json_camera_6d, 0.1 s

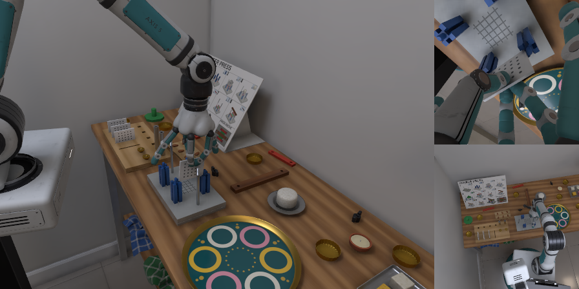R -66 42 842, -8 90 44, 51 41 -76, 2, tips 0 -7 146, 89 -29 145, 6 8 147, -6 8 146, -95 -30 143. Base. Camera 1416, 3 -87 -49
{"arm": {"position": [-0.066, 0.042, 0.842], "rotation": [0.858, -0.160, 0.488, 0.507, 0.415, -0.756], "gripper": 0.002, "thumb": [0.000, -0.007, 0.146], "index": [0.089, -0.029, 0.145], "middle": [0.006, 0.008, 0.147], "ring": [-0.006, 0.008, 0.146], "little": [-0.095, -0.030, 0.143]}, "base": [0.000, 0.000, 0.000]}

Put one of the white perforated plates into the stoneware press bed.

{"arm": {"position": [-0.068, 0.046, 0.844], "rotation": [0.860, -0.182, 0.476, 0.506, 0.415, -0.756], "gripper": 0.000, "thumb": [-0.001, 0.003, 0.140], "index": [0.089, -0.029, 0.146], "middle": [-0.002, -0.001, 0.140], "ring": [0.000, 0.001, 0.141], "little": [-0.092, -0.030, 0.144]}, "base": [0.000, 0.000, 0.000]}
